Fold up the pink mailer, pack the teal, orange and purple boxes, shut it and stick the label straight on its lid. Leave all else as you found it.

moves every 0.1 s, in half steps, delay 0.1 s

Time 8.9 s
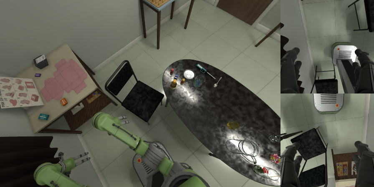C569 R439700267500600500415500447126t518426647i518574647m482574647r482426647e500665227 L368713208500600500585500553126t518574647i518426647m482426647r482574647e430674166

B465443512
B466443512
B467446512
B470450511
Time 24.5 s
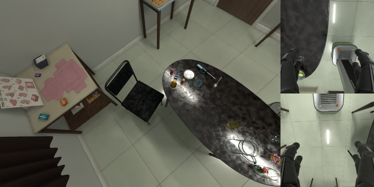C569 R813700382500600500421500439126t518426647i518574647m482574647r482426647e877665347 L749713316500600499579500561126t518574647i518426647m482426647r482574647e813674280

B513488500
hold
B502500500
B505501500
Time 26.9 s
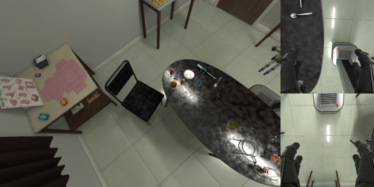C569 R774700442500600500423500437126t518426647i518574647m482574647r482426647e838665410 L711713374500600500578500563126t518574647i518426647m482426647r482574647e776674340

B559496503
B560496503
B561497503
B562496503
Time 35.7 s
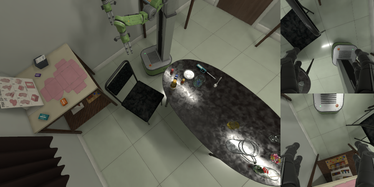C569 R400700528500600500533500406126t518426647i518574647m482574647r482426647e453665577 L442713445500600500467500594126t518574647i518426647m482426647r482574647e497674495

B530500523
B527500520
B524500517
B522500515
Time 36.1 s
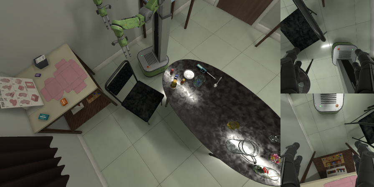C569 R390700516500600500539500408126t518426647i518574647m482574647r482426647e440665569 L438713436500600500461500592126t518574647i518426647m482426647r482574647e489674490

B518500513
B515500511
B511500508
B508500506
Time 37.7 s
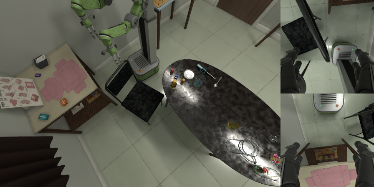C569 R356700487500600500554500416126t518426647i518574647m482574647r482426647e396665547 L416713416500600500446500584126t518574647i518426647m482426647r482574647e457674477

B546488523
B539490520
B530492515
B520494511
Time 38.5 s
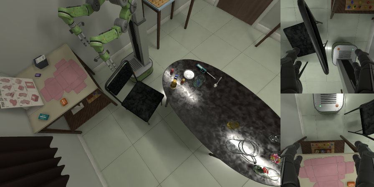C569 R337700470500600500561500421126t518426647i518574647m482574647r482426647e371665533 L403713405500600500439500579126t518574647i518426647m482426647r482574647e439674469

B528498500
B537497500
B544496500
B550496500
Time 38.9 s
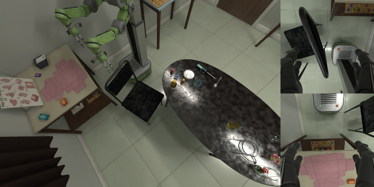C569 R329700464500600500561500421126t518426647i518574647m482574647r482426647e362665527 L395713399500600500439500579126t518574647i518426647m482426647r482574647e430674463

B553496500
B555496499
B555495500
B554496500
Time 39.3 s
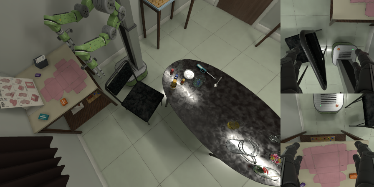C569 R310700452500600500561500421126t518426647i518574647m482574647r482426647e344665515 L376713387500600500439500579126t518574647i518426647m482426647r482574647e411674451

B552496500
B548496500
B543496500
B536497500
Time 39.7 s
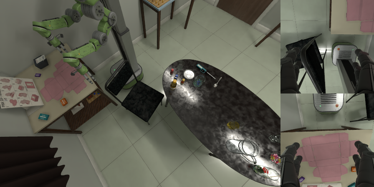C569 R291700440500600500561500421126t518426647i518574647m482574647r482426647e326665504 L357713375500600500439500579126t518574647i518426647m482426647r482574647e393674439

B528498500
B518498500
B509499500
hold
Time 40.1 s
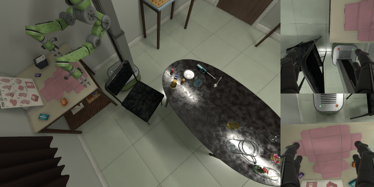C569 R280700433500600500561500421126t518426647i518574647m482574647r482426647e316665497 L346713368500600500439500579126t518574647i518426647m482426647r482574647e383674433

hold
hold
hold
hold
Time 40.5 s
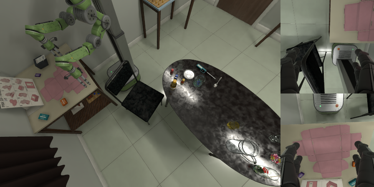C569 R281700434500600500561500421126t518426647i518574647m482574647r482426647e315665497 L347713369500600500439500579126t518574647i518426647m482426647r482574647e383674432

hold
hold
hold
hold
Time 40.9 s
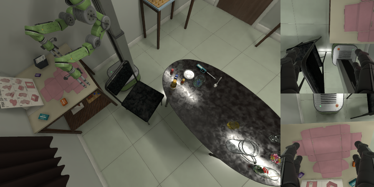C569 R280700433500600500561500421126t518426647i518574647m482574647r482426647e315665496 L346713368500600500439500579126t518574647i518426647m482426647r482574647e382674432

hold
R434500505501490523500t500504500i500496500m500496500r500504500e499498498 L461494511497520497500e484508489
R367500505503478546500t500509500i500491500m500491500r500509500e492494496 L422488518494540494500e466508482
R338500495503464554500t500512500i500488500m500488500r500511500e489492497 L399486521493550492500e455502479
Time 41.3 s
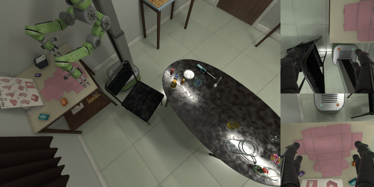C569 R276700434494600501563504422126t518427647i518573647m482573647r482427647e314665496 L344713369501600500443501582126t518574647i518426647m482426647r482574647e381675432

R346500486503456554500t500510500i500489500m500489500r500511500e491496499 L399486521494548494500e454494482
R364500478503450552500t500507500i500489500m500489500r500511500 L403486524494548494500
R379498473504446551500t500505500i500489500m500489500r500511500 L407484525494550494500
R395490470508444550500t500505500i500489500m500489500r500511500 L409484524494550494500
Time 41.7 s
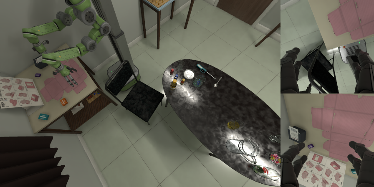C569 R243700431460591496576531444102t518440647i518559647m482559647r482441647e310664495 L323710373506600494475508597126t518574647i518426647m482426647r482574647e372674428

R403484467512444549500t500506500i500489500m500489500r500511500 L410486522494548496500e446484491
R410480465514444548500t500507500i500489500m500489500r500511500 L420492520494548496500e454482496
R416476465516446549500t500508500i500489500m500489500r500511500 L430498519494550496500e463486502
R425470464519450551500t500509500i500489500m500489500r500511500e494514500 L441502520494550496500e470494504
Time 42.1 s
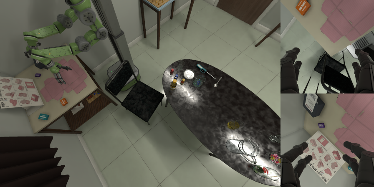C569 R224698424439577485578557474085t518446647i518547647m482547647r482453647e307669494 L307708376507599488507512599126t518574647i518426647m482426647r482574647e361671426

R430460467522454552500t500509500i500488500m500488500r500512500e494502500 L448504520494550496500e472500505
R430448479523464558500t500509500i500488500m500488500r500512500 L453506518495550497500
R425438498523476564500t500509500i500487500m500487500r500513500 L457508516495550497500
R424422513523488568500t500511500i500493500m500493500r500511500 L457508516494548496500
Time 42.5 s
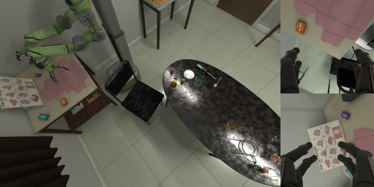C569 R208691417423556471556582509061t518457647i518534647m482534647r482466647e304670494 L294709380506598482542514590126t518574647i518426647m482426647r482574647e355671427

R427412522522498571500t500512500i500494500m500494500r500506500 L458510518494550496500
R440406522522500571500t500513500i500496500m500496500r500504500 L458510518494550496500
R456404515525498570500t500504499i500493498m500493498r500507498 L460510518494550496500
R474408504531496568500t500513496i500479493m500479493r500520493 L460510518496550495500
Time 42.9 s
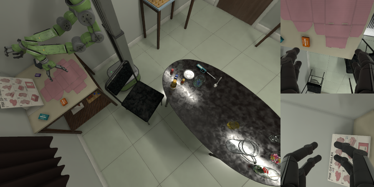C569 R190671419405515472507595529035t518472647i518523647m482523647r482477647e301674493 L283711384501597476575515565126t518574647i518426647m482426647r482574647e350674428

R488414496534494564500t500504500i500499500m500499500r500500499 L460510518496548495500
R499422485540492563500t500509498i500491497m500491497r500508497 L459510516494548496500
R507432477543492559500t500498502i500510503m500510503r500490503 L459508516495550497500
R515450468546490556500t500498501 L460508518497550497500
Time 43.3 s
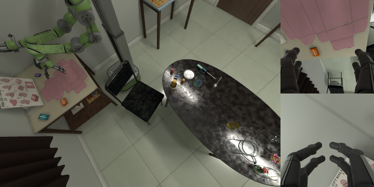C569 R186655419407484468470583547016t518481646i518513644m482513644r482487644e298679493 L275713387497596474591513539126t518574647i518426647m482426647r482574647e346676430

R518466460551488552500 L460510518496550495500
R520480458554488549500r500496501 L459510516494550496500
R523488456554488547500 L459508516494550496500
R525500456555488545500 L459508516494550496500
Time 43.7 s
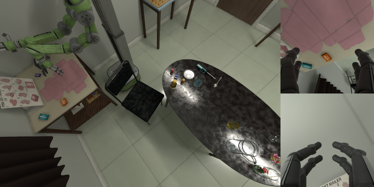C569 R189645410422463449438538568025t518479647i518520646m482520646r482480646e294684492 L265716390490596473599510499126t518574647i518426647m482426647r482574647e342677430

R526508458557488544500e476528497 L461510515494550496500
R527518460556486542500 L461510515496550495500
R528526463556484542500 L459508516496550495500
R523542467559484539500 L460508518495550497500
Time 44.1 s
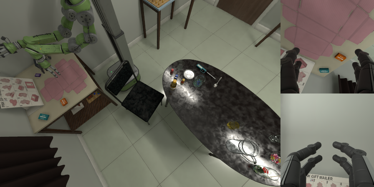C569 R194647400439466429427489568026t518479647i518521646m482521646r482479646e290691492 L256718393484595474593505463126t518574647i518426647m482426647r482574647e338677431

R518556473563486536500 L461508517495548497500
R511570484565486531500 L466506513497542497500
R508580493566486527500 L475504508497532497500
R502590506566486522500 L489504504497518499500
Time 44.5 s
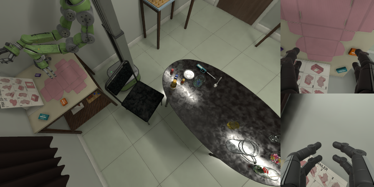C569 R198660394453487413430444545026t518479647i518521646m482521646r482479646e287689493 L247720397479595478575501434126t518574647i518426647m482426647r482574647e333676431

R498596520569486517500
R496600537570488514500 L503498501
R492600551571488512500
R494598563570486508500
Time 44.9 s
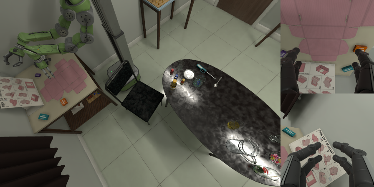C569 R197681397461525411437422506026t518479647i518521646m482521646r482479646e284687494 L245721397478595478570500428126t518574647i518426647m482426647r482574647e332675431

R500586570566482509500
R520554561557466513500
R540520544545450515500
R551500538534438514500
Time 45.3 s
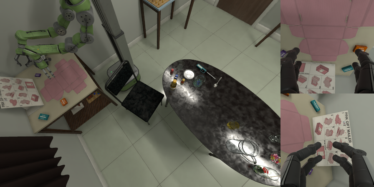C569 R197700411469560426447425461026t518479647i518521646m482521646r482479646e281684495 L245721397478595478570500428126t518574647i518426647m482426647r482574647e332675431

R555496539530434513500
R554494543523432513500
R553494545519430513500
R551496552516428509500
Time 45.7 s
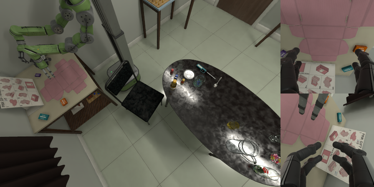C569 R208700420494574433480433428026t518479647i518521646m482521646r482479646e277680496 L245721397478595478570500428126t518574647i518426647m482426647r482574647e332675431

R549498558514428510500
R548514562509428509500
R544532568506428506500
R536544564504438505500
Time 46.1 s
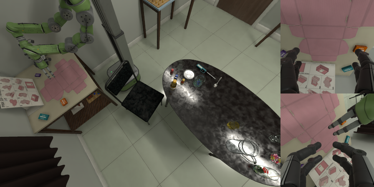C569 R218702432518581444524441423026t518479647i518521646m482521646r482479646e273676498 L245721397478595478570500429126t518574647i518426647m482426647r482574647e332675431

R526542552503452503500
R518526530503472501500
hold
hold
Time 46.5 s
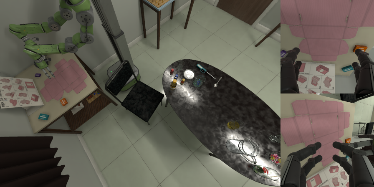C569 R223710444534583455550444434026t518479647i518521646m482521646r482479646e272676501 L245721397478595478570500428126t518574647i518426647m482426647r482574647e332675431

hold
R504498499
hold
L504498501
L506496500
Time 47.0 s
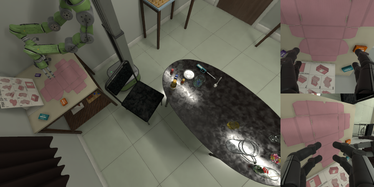C569 R224710443534583456551444434026t518479647i518521646m482521646r482479646e272675500 L245721397478595478570500429126t518574647i518426647m482426647r482574647e332675431

Re497496499 Le497506497
hold
Re492504496
hold
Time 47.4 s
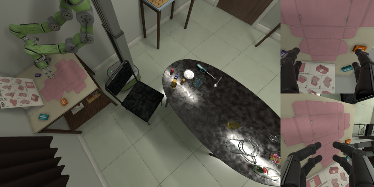C569 R224710443534583456551444434026t518479647i518521646m482521646r482479646e272675500 L245720397478595478570500429126t518574647i518426647m482426647r482574647e333677431

R504500501 L503502501
R504512501e495516497 L503512501e497510499
R504526501e495530497 L503526501e497526497
R504540501e495544497 L504542499e497544497
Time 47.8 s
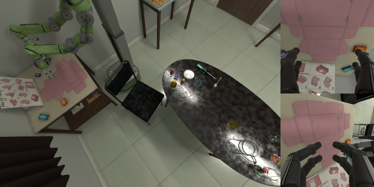C569 R224711443534583456551444434026t518479647i518521646m482521646r482479646e272677500 L245721397478595478570500429126t518574647i518426647m482426647r482574647e333677431

R502550499e495550497 L502550499e497550497
R502560499e497554499 L502560499e499552498
R503554501e497550499 L502554499e497550499
R504548501e497548499 L504550501e497548499
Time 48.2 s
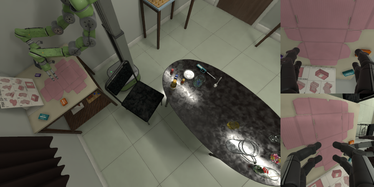C569 R224722443534583456551444434026t518479647i518521646m482521646r482479646e272687500 L245732397478595478570500428126t518574647i518426647m482426647r482574647e333688431

R504542501e495546497 L504544501e497546499
R504544501e495546497 L504546501e497546499
R504544501e495546497 L504546499e497544497
R504544499e497544497 L504544499e497544497
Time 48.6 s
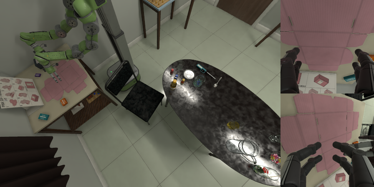C569 R224731443534583456551444434026t518479647i518521646m482521646r482479646e272698500 L245742397478595478570500429126t518574647i518426647m482426647r482574647e333698431

R504538499e495540497 L502538499e497542497
R504526501e495534497 L502526499e495536497
R503510501 L503512501
R503500501500500500500
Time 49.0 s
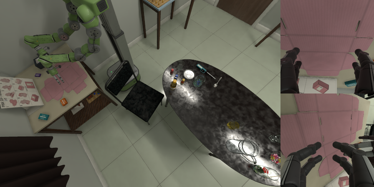C569 R224741443534583456551444434026t518479647i518521646m482521646r482479646e272706500 L245751397478595478570500429126t518574647i518426647m482426647r482574647e332707431

hold
hold
hold
R503504501 L501538497
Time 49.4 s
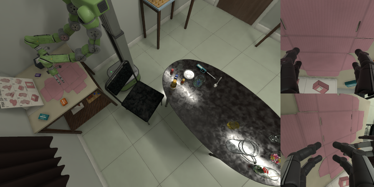C569 R224741443534583456551444435026t518479647i518521646m482521646r482479646e272707500 L245751397478595478570500429126t518574647i518426647m482426647r482574647e332708431

R501508502 L499576498500502500500
R501510502 L502582499
R501510502 L502558499
R501510504 L504540501
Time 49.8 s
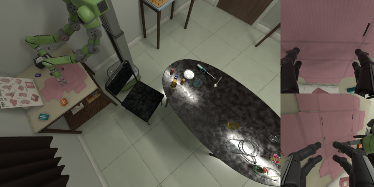C569 R223743444534583456551444434026t518479647i518521646m482521646r482479646e272707500 L245763397478595479569500428126t518574647i518426647m482426647r482574647e333710431

R501510504 L504526501
R501510504 L504516501
R501512502 L509516501
R498512501 L525516511502506499500
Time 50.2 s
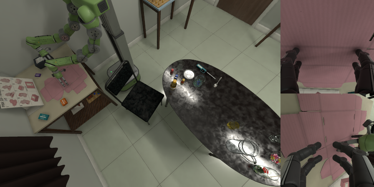C569 R223745444534583456551444435026t518479647i518521646m482521646r482479646e272708501 L245767397477595478569500428126t518575646i518426646m482426647r482574647e333711431

R498512501 L543514521502510499500
R500508500 L556514530502512499500t502498501i500502501
R503508501 L559512531500512500500
R505508503 L553512527500512500500t503497501i500504502
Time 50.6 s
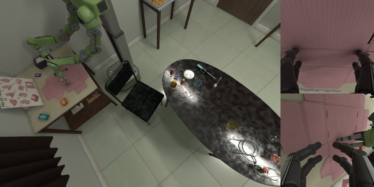C569 R222748445535583456551444435026t518479647i518521646m482521646r482479646e272709501 L250768401476595480565500424126t517576646i518423645m482426647r482574647e340716433

R503510501 L541508522502508499500i500505502
R500510500 L525488513501504497500t503497501
R500508500 L512468504501504497500t502495501i500507501m500503500r500497500
R503508501 L506468500501516497500t500491500i500509500m500509500r500491500
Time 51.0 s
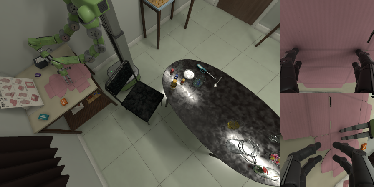C569 R222750445534583456551444435026t518479647i518521646m482521646r482479646e272710501 L258767405475595481561500420126t519574646i518426646m482426647r482574647e347721435

R503506501 L511484501500528494500t499489500i500511500m500512500r500488500
R504506501 L513498500499534492500t499490500i500511500m500511500r500489500
R503506501 L510498499499536492500t499493500i500511500m500511500r500489500
R503508501500498500500 L510500499499538492500t500494500i500511500m500511500r500489500
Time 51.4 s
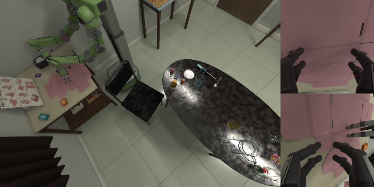C569 R222752445534583456551444435026t518479647i518521646m482521646r482479646e272711501 L259763405476596485546498411108t519562647i518438647m482438647r482562647e347719434

R502506499 L511500501499538492500t500495500i500510500m500511500r500489500
R504506499 L513500500499536492500t500494500i500511500m500511500r500489500
R504506501 L511498501499536492500t500493500i500511500m500511500r500489500
R504506501 L510498499499536492500t500492500i500504500m500504500r500496500
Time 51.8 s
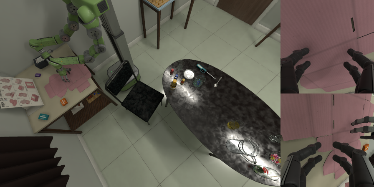C569 R222754445535583456551444435026t518479647i518521646m482521646r482479646e272711501 L261764405479597491521495402088t519555647i518451647m482451647r482549647e347719433

R503504501 L510500499497536492500t500492500i500504500m500505500r500495500
R504504499 L513500500497536492500t500491500i500503500
R504506499 L511500501499536492500t500497500i500511499m500511499r500489499
R504506499 L511498501499536492500t500483497i500531493m500531493r500469493
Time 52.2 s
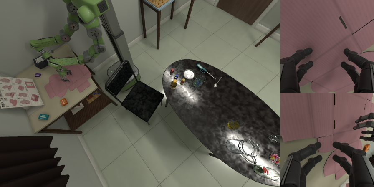C569 R222755445535583456551444435026t518479647i518521646m482521646r482479646e272711501 L263764405482598494494493400071t519545647i518457647m482458647r482542647e346718432

R504504501 L511500501499536492500t500499500i500499500m500499500r500501500
R504504501 L511500501499536492500t500501500m500491501
R504506499 L511500501499536492500t500506501
R504506499 L510500499499536492500
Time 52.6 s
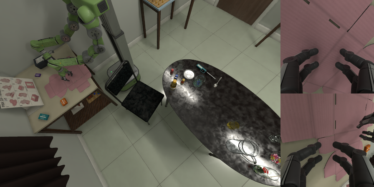C569 R222757445535583456551444435026t518479647i518521646m482521646r482479646e272712501 L265764405487599498468494406056t519539647i518466646m482467646r482533646e345717431

R504506501 L510500499499536492500
R504506501 L511498501499538492500
R504504499 L511498501499538492500
R504504499 L511500501499536492500
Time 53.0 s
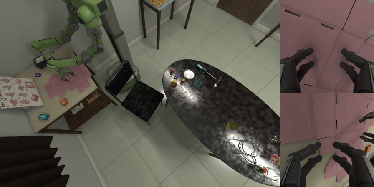C569 R223759445535583456551444435026t518479647i518521646m482521646r482479646e272712501 L267764405493600500443496418065t519541647i518459647m482459647r482541647e343716430

R502504499 L511500501498534494500
R503504501 L509500501498530494500
R504502501 L507498502498524494500
L504498501501514496500
